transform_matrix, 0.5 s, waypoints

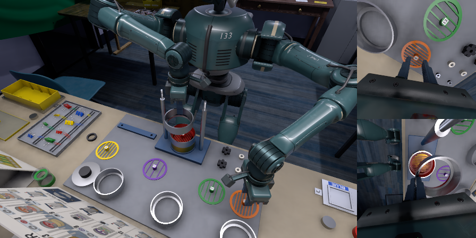R 370 -15 188, 0 0 -100, 95 31 0, 3. L 526 278 62, 0 0 -100, -92 -39 0, 30. Base. Camera 859 208 672, -64 -30 -70, -41 91 -2
right matrix: -0.313 0.950 0.001 0.370 0.950 0.313 0.004 -0.015 0.003 0.002 -1.000 0.188; gripper: 0.003
left matrix: 0.389 -0.921 -0.004 0.526 -0.921 -0.389 0.004 0.278 -0.005 0.003 -1.000 0.062; gripper: 0.030
base: 0.000 0.000 0.000

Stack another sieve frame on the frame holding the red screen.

right matrix: -0.313 0.950 0.001 0.343 0.950 0.313 0.005 -0.012 0.004 0.003 -1.000 0.141; gripper: 0.000
left matrix: 0.390 -0.921 -0.004 0.526 -0.921 -0.390 0.004 0.278 -0.005 0.002 -1.000 0.062; gripper: 0.031
